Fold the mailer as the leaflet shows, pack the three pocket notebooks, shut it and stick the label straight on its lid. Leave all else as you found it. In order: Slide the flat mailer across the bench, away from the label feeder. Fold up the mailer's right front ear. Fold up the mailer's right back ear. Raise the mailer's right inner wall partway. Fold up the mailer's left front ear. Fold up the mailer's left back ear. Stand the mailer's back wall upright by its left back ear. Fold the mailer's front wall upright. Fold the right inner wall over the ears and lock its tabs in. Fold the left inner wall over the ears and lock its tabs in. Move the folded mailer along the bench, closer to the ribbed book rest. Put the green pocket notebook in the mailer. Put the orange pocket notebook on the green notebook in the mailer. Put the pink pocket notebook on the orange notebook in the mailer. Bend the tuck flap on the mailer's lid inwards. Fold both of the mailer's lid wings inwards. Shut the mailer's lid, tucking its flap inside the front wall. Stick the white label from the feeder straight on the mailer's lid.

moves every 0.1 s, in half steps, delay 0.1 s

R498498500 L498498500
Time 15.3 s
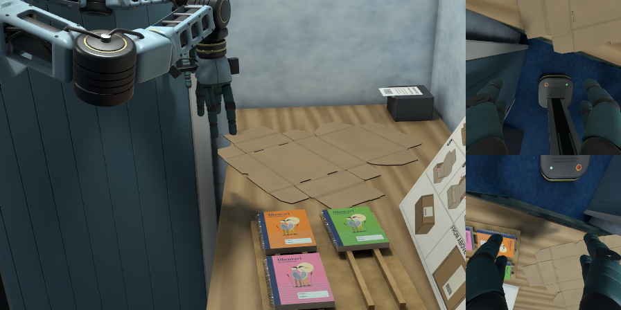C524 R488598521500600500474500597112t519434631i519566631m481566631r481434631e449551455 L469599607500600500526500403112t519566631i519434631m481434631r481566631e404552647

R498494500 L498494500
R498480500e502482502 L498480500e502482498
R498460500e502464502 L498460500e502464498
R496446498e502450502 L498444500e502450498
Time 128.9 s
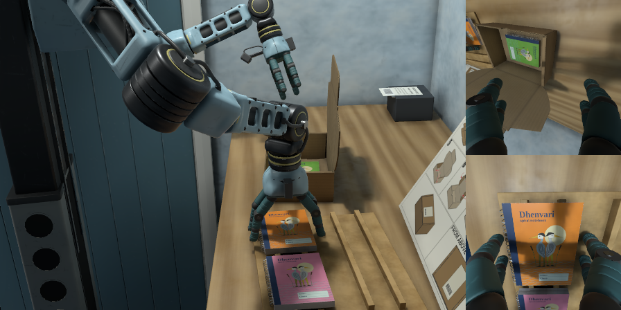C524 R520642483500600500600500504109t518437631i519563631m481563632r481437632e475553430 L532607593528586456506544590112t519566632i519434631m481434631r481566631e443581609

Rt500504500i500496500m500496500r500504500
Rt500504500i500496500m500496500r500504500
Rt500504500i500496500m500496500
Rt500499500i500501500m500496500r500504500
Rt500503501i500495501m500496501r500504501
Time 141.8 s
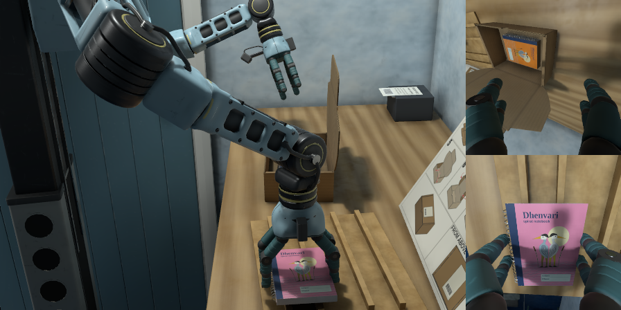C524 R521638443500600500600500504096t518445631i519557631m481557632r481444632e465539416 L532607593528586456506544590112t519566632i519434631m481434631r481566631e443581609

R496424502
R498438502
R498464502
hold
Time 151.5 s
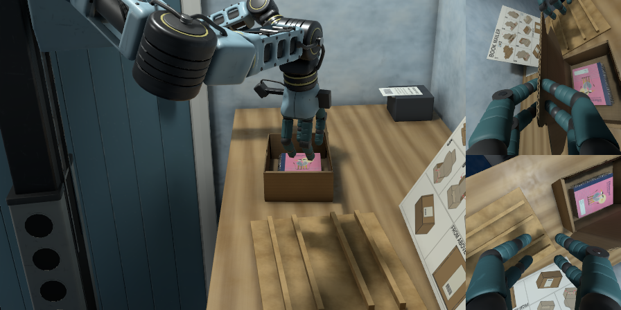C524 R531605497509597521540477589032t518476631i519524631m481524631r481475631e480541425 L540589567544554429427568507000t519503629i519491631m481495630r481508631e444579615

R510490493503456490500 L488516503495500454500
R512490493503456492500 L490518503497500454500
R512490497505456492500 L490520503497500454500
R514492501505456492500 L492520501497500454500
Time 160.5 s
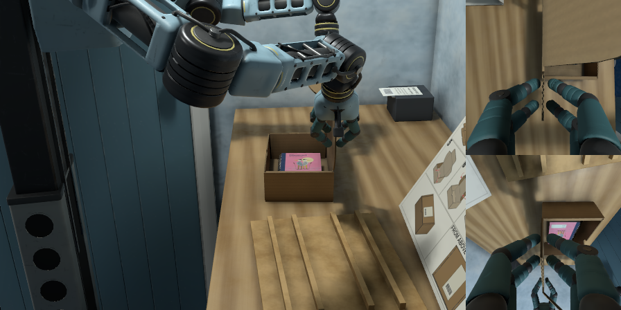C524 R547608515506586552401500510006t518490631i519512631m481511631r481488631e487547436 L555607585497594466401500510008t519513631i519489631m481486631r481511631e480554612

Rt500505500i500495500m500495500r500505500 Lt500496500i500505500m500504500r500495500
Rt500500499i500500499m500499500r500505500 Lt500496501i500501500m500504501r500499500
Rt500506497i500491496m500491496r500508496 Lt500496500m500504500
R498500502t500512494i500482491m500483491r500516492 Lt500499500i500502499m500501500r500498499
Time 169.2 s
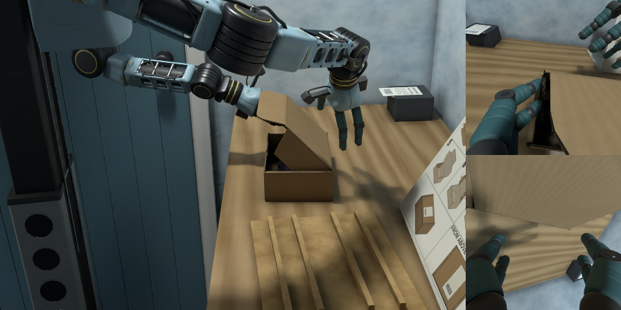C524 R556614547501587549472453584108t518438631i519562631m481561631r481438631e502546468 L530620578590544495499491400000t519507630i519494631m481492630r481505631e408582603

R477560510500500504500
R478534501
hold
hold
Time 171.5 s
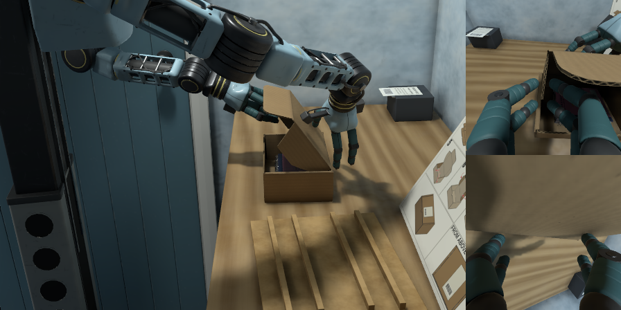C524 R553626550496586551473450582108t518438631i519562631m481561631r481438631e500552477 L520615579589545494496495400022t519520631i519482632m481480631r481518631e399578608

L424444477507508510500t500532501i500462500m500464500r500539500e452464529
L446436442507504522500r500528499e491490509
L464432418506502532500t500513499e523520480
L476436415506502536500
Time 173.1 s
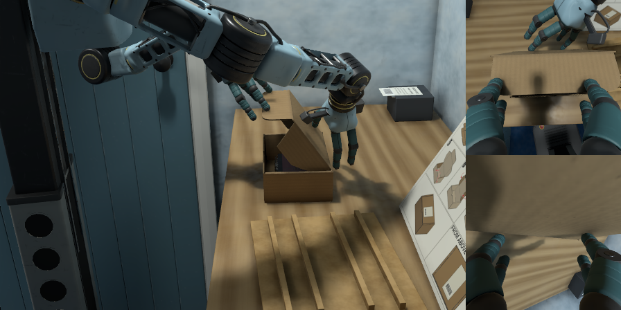C524 R553626550496586551473450582108t518438631i519562632m481561631r481438631e500552477 L512602558558582494490500401112t519566631i519434631m481434631r481566631e415584592

hold
Ri500499500
L500500498
Li500500501
Lt499500500
hold
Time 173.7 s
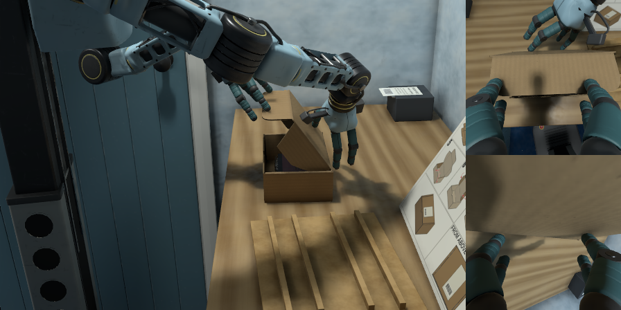C524 R553626550496586551473450582108t518438631i519562631m481561631r481438631e500552477 L512602558558581494490500401112t519566631i519433631m481434631r481566631e416584592

hold
R494498500500498498500 L494500498500498500500
R490498501500496498500 L490500495500496500500i500501500
R486500501500494500500i500499500 L485500493500494500500e496498498
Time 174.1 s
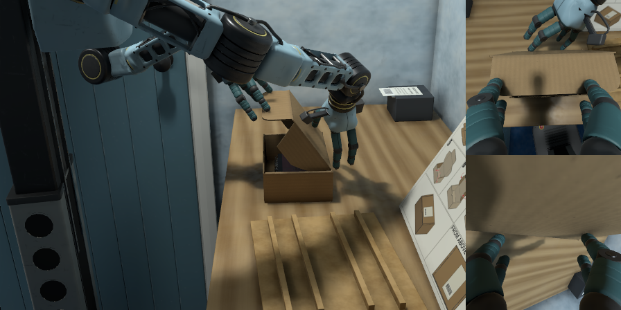C524 R553626550496586550472450582108t518438631i519562631m481561631r481438631e500552477 L512602558558581495491500400112t518566631i519434631m481434631r481566631e415584592

R484500501500492500500 L483504491500494498500t501500501
L482528495499494492500t501500500
R492498503498496498500 L482554497499498484500
R494498500498496498500 L488566499499500482500
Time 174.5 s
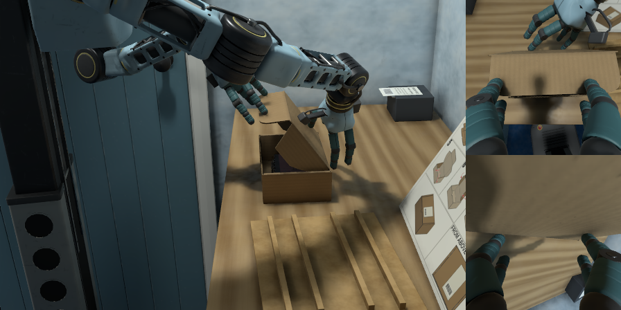C524 R551627551494586550469450581108t518438631i519562631m481561631r481438631e500552476 L509605556560580497495500400112t519566631i519434631m481434631r481566631e413584592

R496498502498496498500 L494562500499500484500
R496500500496496498500i500501500 L504554500
R498502500496496498500 L510548499e507502510
R496502500496496498500 L512544499
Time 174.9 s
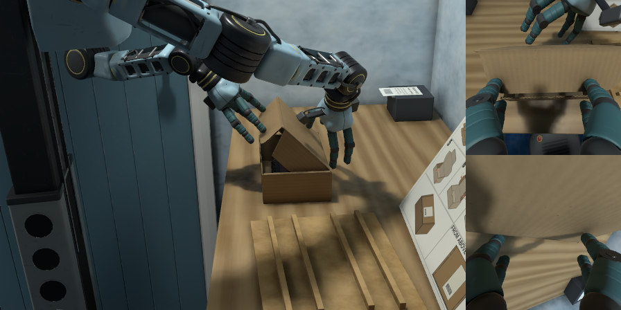C524 R550626551494587548467452581108t518438631i519562631m481561631r481438631e500552477 L509616556567574497495501400112t519566631i519433631m481434631r481566631e406582596

R496502502494494498500 L508540499
R494502504492492497500 L504536502
R494502504492492497500 L502534500i500503501
R492502503492492495500 L502532500
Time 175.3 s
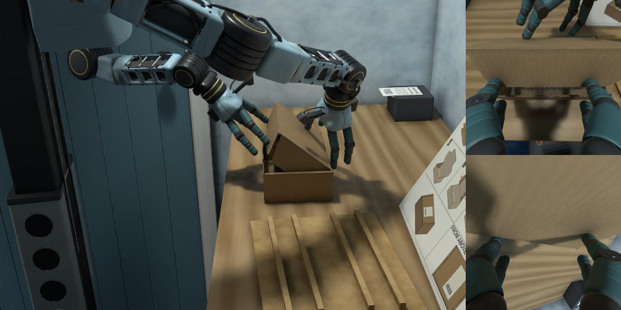C524 R550627551493589545463456582108t518438631i519562631m481561631r481438631e500551479 L511623556567574497495501400112t519566631i519433630m481434631r481566631e408582596

R494502502490492495500 L502530500
R494504502490492495500 L500530500
R494504502490494495500i500499500 L500528500t499499500i500504502
R492506503487494493500 L500522500
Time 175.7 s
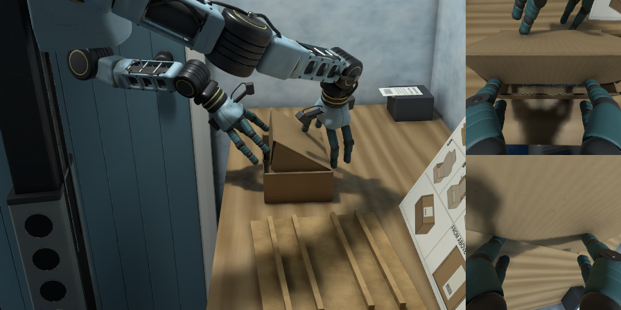C524 R549628551494592539458462582109t518438631i519563631m481561631r481438631e500550481 L511629556567574497495501400112t519566631i519432630m481434631r481566631e408582596

R492506505487494493500 L502514500i500505502
R490508505485492493500i500499501 L500508500
R490512505483492491500i500498501 L496504500t501501500i500505502
R488514507481494489500 L488500501
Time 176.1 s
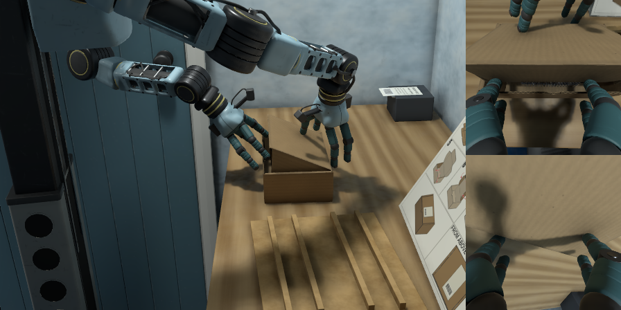C524 R549628552496595532454469583109t518438631i519563630m481561631r481438631e501549482 L510632556567575497496500400112t518565631i519434631m481434631r481566631e408582596

R488514507481494489500 L484496501
R488514507481496489500i500497502 L480488501
R490514507483496489500 L480480501
R492514505485498489500 L476472502i500501500e483494517
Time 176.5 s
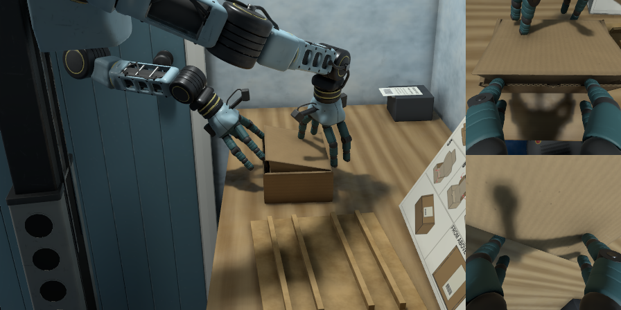C524 R548630552500597523450480584108t518438631i519562631m481561631r481438631e501548486 L507631556566575497496500400112t519566631i519436632m481434631r481566631e405582596

R494512504487498491500i500498501 L472470502i500499500e481492517
R496506502491500493500 L472474502i500498499e479492513
L476480502i500497499
L486488501
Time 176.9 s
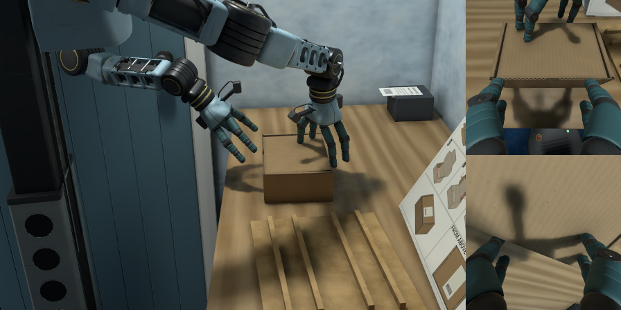C524 R547631553503598518449486585107t518438631i519561632m481561631r481438631e501548488 L503626557567574496495500400112t519566631i519436632m481434631r481566631e401580599

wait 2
Ri500499500
Ri500500499 L498498500
R498498500t500506500i500495500m500494500r500506500 L500498500t500494500i500506500m500506500r500494500
R502476500502498500500t500512500i500488500m500488500r500512500e509484491 L512498499501500508500t500488500i500512500m500512500r500488500
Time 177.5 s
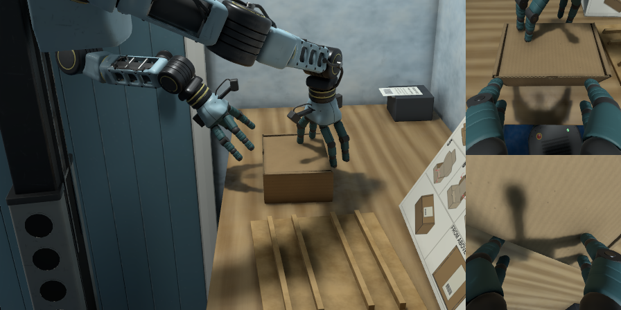C524 R547631553504598517449487585107t518438631i519561631m481561631r481438631e501548488 L502625557567574497495500400112t519566631i519434631m481434631r481566631e400580599

R506448496506498504500t500508500i500488500m500488500r500511500e518474475 L528498496501498516500t500488500r500488500
R511414491513498507500t500496500i500488500m500489500r500511500 L546498493502498526500t500488500i500510499m500510499r500489500
R511396479515498509500i500489500m500488500r500511500 L553500490502498532500t500488500i500510499m500510499r500489500
R494414446510494503500i500488500m500488500r500511500 L545504491500498532500t500488500i500511500m500511500r500489500
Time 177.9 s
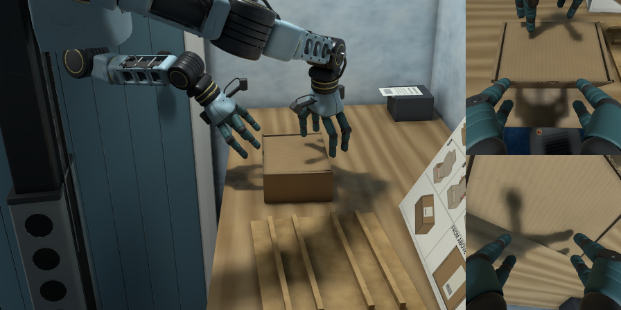C524 R548623553502598521449483584088t518445631i519550631m481549631r481450631e503544484 L506625557560580498496500400090t519553631i519446632m481446631r481553631e407582596

R472444414500490494500i500488500m500489500r500511500 L532512494500500528500t500488500i500512500m500512500r500489500
R452470389493488488500i500488500m500488500r500511500e493474370 L514520497499500520500t500488500i500512500m500512500r500489500
R444484382489486485500i500488500m500488500r500511500 L504524500t500488500i500511500m500512500r500489500
R444490380489486485500i500488500m500488500r500512500 L498526500t500488500i500512500m500512500r500488500
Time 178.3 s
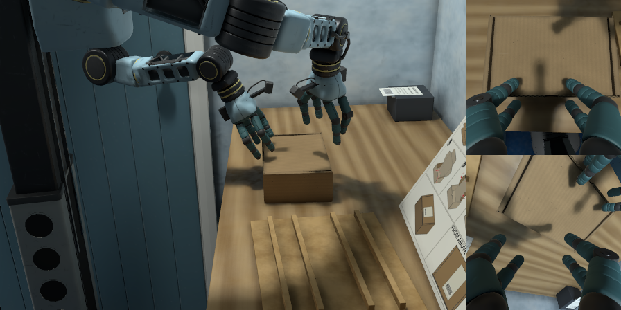C524 R546612540503597523444483581081t518439631i519536631m481536631r481463632e504539464 L513628555545589498496500400061t519537631i519460631m481459631r481541631e419584590

R444492382487484487500i500488500m500488500r500512500 L498524502t500488500i500512500m500512500r500488500
R446492385487480487500i500487499m500487499r500513499 L498518502t500495500i500512500m500512500r500488500
R447492393485476489500i500487499m500487499r500513499 L498504502t500495500i500505500m500505500r500494500
R455494423485468493500i500489500m500489500r500513500 L496486502500500496500i500506500m500506500r500494500
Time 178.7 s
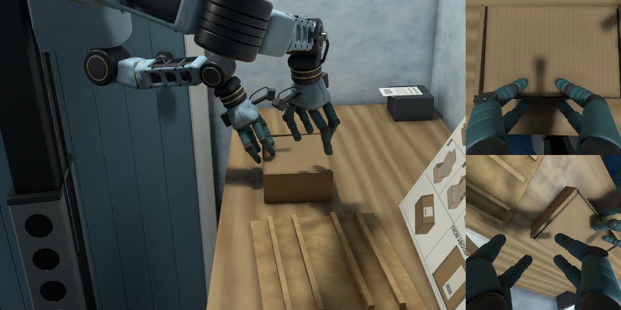C524 R536610518511598517435494576067t518439631i519522631m481522631r481477632e498535443 L513631555544590498496500400038t519524631i519470631m481473631r481527631e420585589

R463498454486462499500t500515502i500485494m500485494r500516494 L497462508499500492500e489500513
R469498480488458503500t500505500i500497500m500497500r500504500 L500434526499500484500i500506500e482498527
R469498490488456505500t500510500i500500501m500500501r500501501 L503422544499500478500
R470498494488456507500t500508499 L505430548499500478500
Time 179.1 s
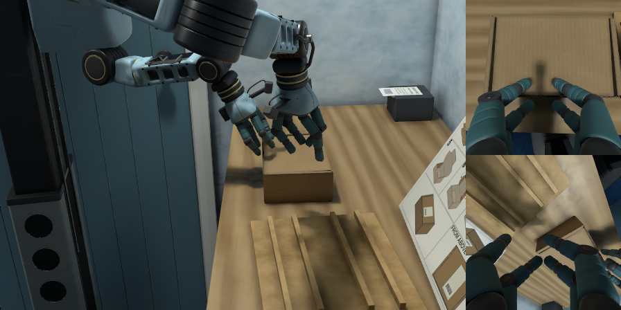C524 R529609507511599512420502560044t518448632i519508628m481508628r481492629e493532434 L513626557548588498496500400029t519521631i519476631m481478631r481522631e418584592

R472500494488456507500t500510499 L505446540499500482500
R474500494490456505500t500510499 L504468524501500488500
R474500494490456505500t500512500e508486505 L501486512
R473498492490456505500t500512500e509488507
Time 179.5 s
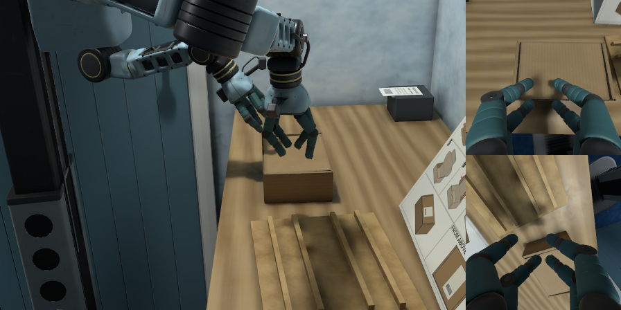C524 R524609506505600507407502536037t518458631i519511631m481511631r481489631e493531435 L514615564558582497496500400026t519521631i519479631m481479631r481521631e414584597

R473498492490458505500t500512500
R476498496492466505500t500512500
R482500497492474503500t500512500
R488500499t500512500
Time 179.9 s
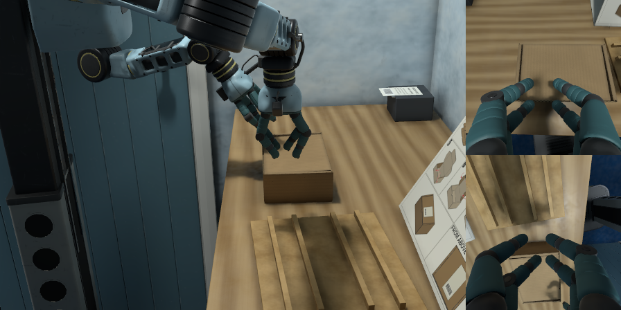C524 R519609504501600502401500510022t518473631i519511631m481511631r481490631e494529435 L514615564559581498496500400026t519521631i519479631m481479631r481521631e414584597

R494500500498494500500t500512500
R498498500t500507497i500487494m500487494r500513494
Rt500517491i500471483m500471483r500528483
Rt500503499i500496498m500496498r500504498
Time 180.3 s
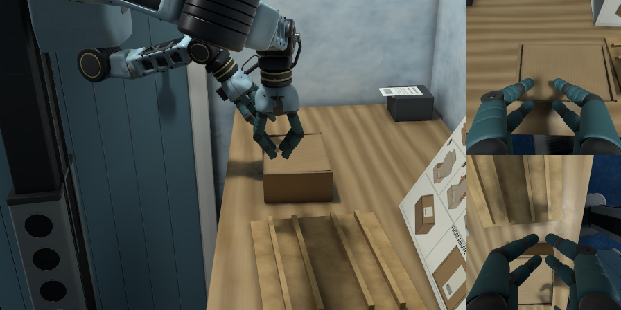C524 R518609504500600500400500504006t518487630i519509630m481509630r481492630e495529436 L514615564559581498496500400026t519521631i519479631m481479631r481521631e414584597

Rt500503501i500500501m500495498r500505498
Rt500499502i500506503m500501500r500499500
R498500502
Rt500498501i500505502m500503501r500497501
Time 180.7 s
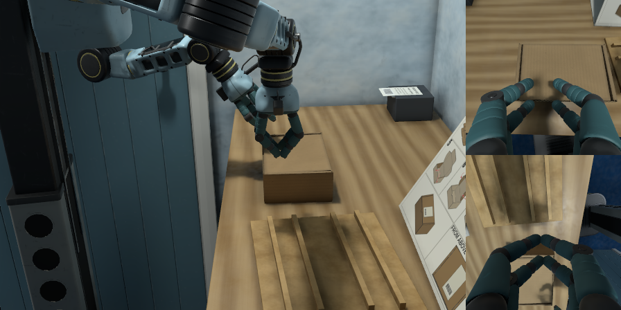C524 R518609504500600500400500504000t518490630i519504628m481507629r481494630e495529436 L514615564559581498496500400026t519521631i519479631m481479631r481521631e414584597

Rt500505498i500494497m500493497r500507497
R496498502t500510495i500486492m500485492r500515492
Rt500510495i500485492m500484492r500516492
R498498502t500497502i500507503m500506502r500495502
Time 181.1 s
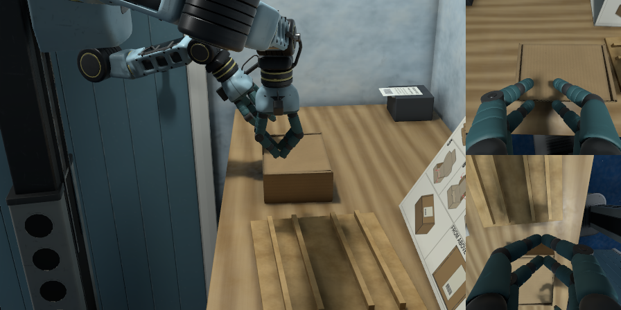C524 R518609504500600500400500504000t518492629i519504628m481506629r481494629e495529436 L514615564559581498496500400026t519521631i519479631m481479631r481521631e414584597

Ri500508503r500494502
L500498502
L507498510502504498500
L520498523508508497500e512502499
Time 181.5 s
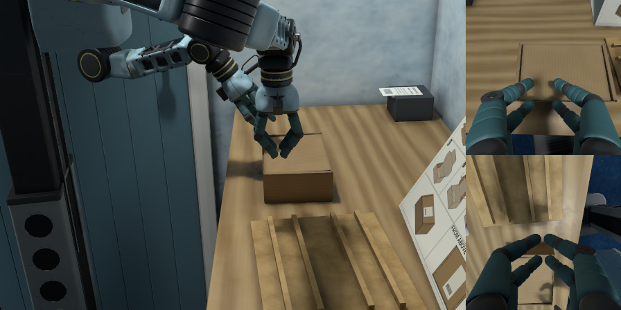C524 R518609504500600500400500504004t518489631i519509630m481510630r481490631e495529436 L515615564559581498496500400026t519521631i519479631m481479631r481521631e414584597

L537498542516514495500e518502495
L552496561522520495500e525504490
Rt500501500m500499500r500501500 L568494582530526492500e534504492
L575492601535532490500e540504491
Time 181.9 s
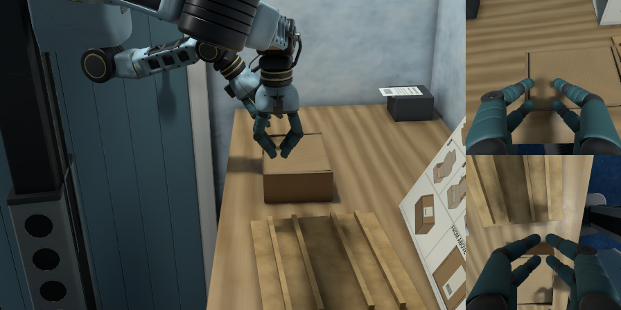C524 R518609504500600500400500504006t518489631i519511631m481511631r481489631e495529436 L521614571560580500488509401026t519521631i519479631m481479631r481521631e417584597

L580486621539534489500e543504491
L579484635543536489500e549502489
L574482647547536489500e553500486
L567482656549538489500e553498486
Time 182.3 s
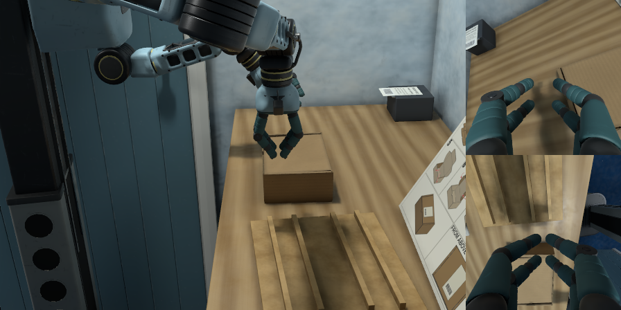C524 R518609504500600500400500504005t518490631i519511631m481511631r481490631e495529436 L536613591565576505469532410026t519521631i519479631m481479631r481521631e424585595

L553484661551536488500e553496484
L539488660551534488500e553494484
L524494653551530488500e551492483
L512500644549526491500e549492483
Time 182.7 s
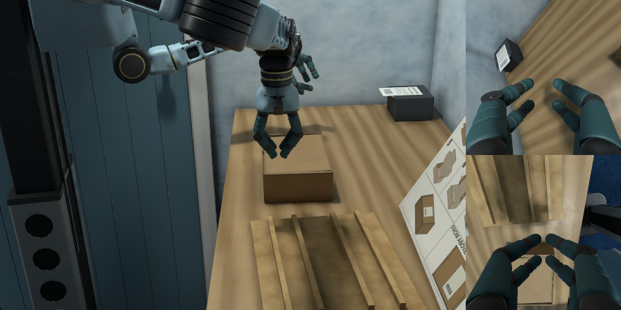C524 R518609504500600500400500504005t518490631i519511631m481510631r481490631e495529436 L547610619572569511454559433026t519521631i519479631m481479631r481521631e434584593

L499506630548520493500e547490483
L490512613544516495500e543490483
L484518593540514495500e539490483
L481522575536512498500e533490486
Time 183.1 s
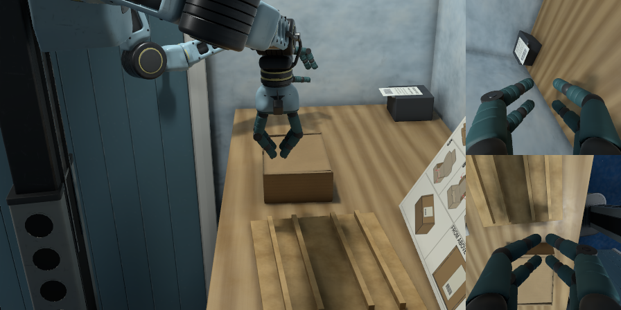C524 R518609504500600500400500504005t518490631i519511631m481510631r481490631e495529436 L548611644578561518449577461026t519521631i519479631m481479631r481521631e442583591

L482522559530508498500e529490486
L483518543524504500500e523492488
L488514529516502501500e517494491
L491508517e512496495
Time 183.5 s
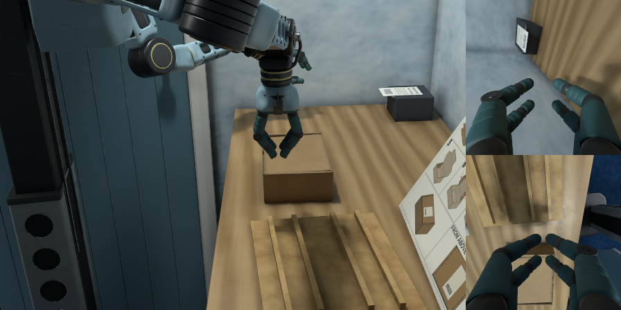C524 R518609504500600500400500504005t518490631i519511631m481510631r481490631e495529436 L546614656580555524449583479026t519521631i519479631m481479631r481521631e447581589

L494502506504500500500
hold
hold
hold
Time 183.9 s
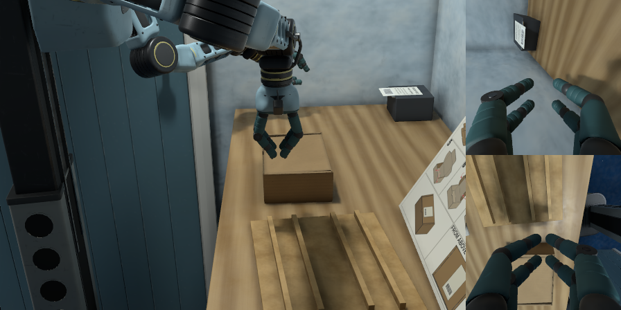C524 R518609504500600500400500504005t518490631i519511631m481510631r481490631e495529436 L545616658580554526448584483026t519521631i519479631m481479631r481521631e448581588

B500502498
B501510488
B503523473
L498502506 B506537457
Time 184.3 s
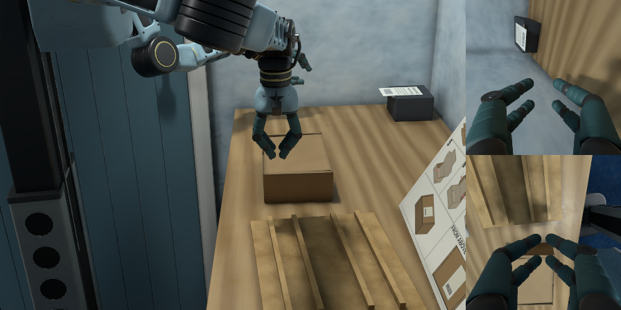C524 R517609504500600501400500506005t518490631i519511631m481510631r481490631e493529436 L548615656580554524448584485026t519521631i519479631m481479631r481521631e449581589

B508547444
B509553437
B509554435
B509551439
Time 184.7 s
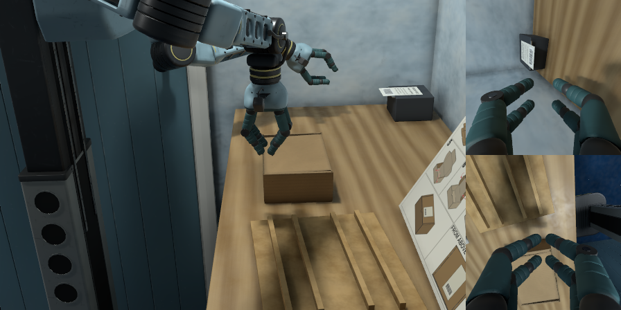C524 R513609510500600500403500524005t518490631i519511631m481510631r481490631e479529445 L569616655583554510446584493026t519521631i519479631m481479631r481521631e459581603

B508544447
B506534459
B503521475
hold
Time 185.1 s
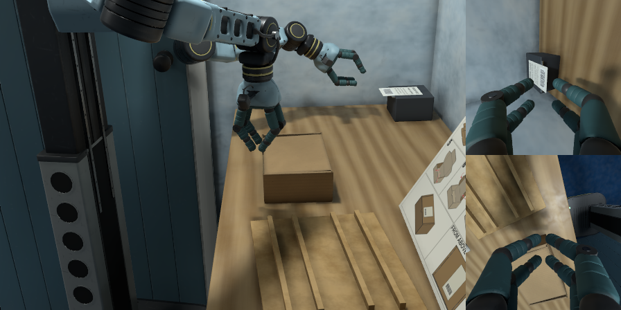C524 R510609513500600500407500538005t518490631i519511631m481510631r481490631e465529455 L587616648584555497445584501026t519521631i519479631m481479631r481521631e471581614

hold
hold
hold
hold
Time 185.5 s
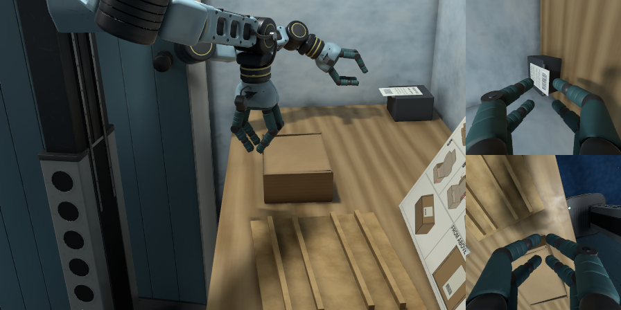C524 R509609512500600500408500538005t518490631i519511631m481510631r481490631e463529456 L587615647584554497446584502026t519521631i519479631m481479631r481521631e472581615

hold
hold
hold
hold
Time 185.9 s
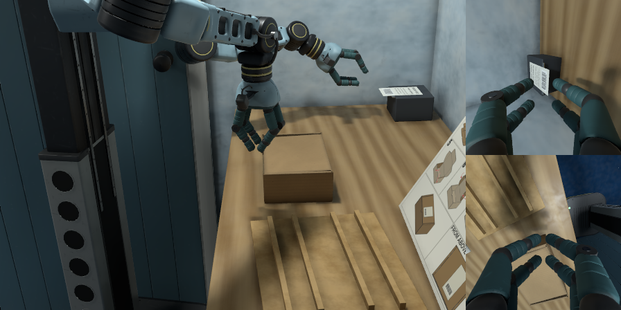C524 R509609513500600500408500538005t518490631i519511631m481510631r481490631e463529457 L587616648584555497446584502026t519521631i519479631m481479631r481521631e472581616

hold
hold
hold
L515518509
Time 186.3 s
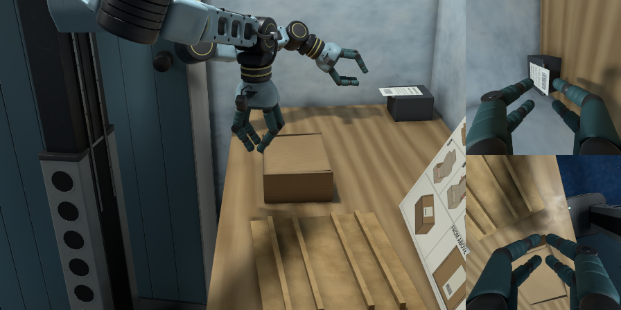C524 R509609513500600500408500538005t518490631i519511631m481510631r481490631e463529457 L587616648584554497446584502026t519521631i519479631m481479631r481521631e472581616

L535540518
L556564524
L568572529500498500500
L568560523
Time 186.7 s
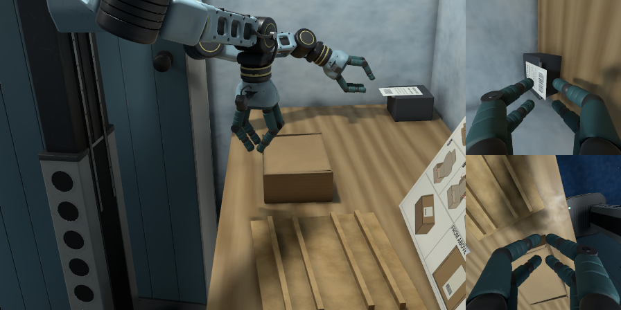C524 R509609513500600500408500538005t518490631i519511631m481510631r481490631e463529457 L594624650584554497446584502026t519521631i519479631m481479631r481521631e477580621

L559540514
L548522505
L540512501
L526504500
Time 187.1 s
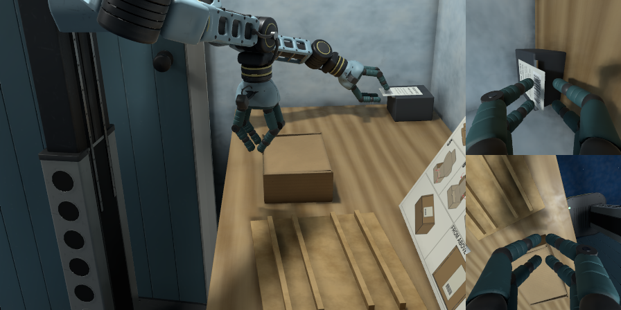C524 R509609513500600500408500538005t518490631i519511631m481510631r481490631e463529457 L606631653584554497446584501026t519521631i519479631m481479631r481521631e490574630

hold
hold
hold
hold
hold
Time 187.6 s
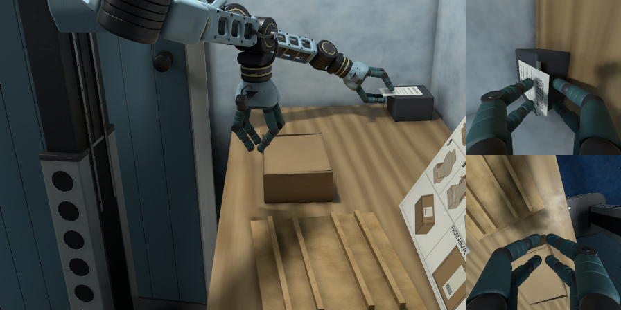C524 R509609513500600500408500538005t518490631i519511631m481510631r481490631e463529457 L608632653584554497446584501026t519521631i519479631m481479631r481521631e495570633

hold
L496496500
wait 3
L498496498t500494500i500506500m500505500r500494500
L498494498
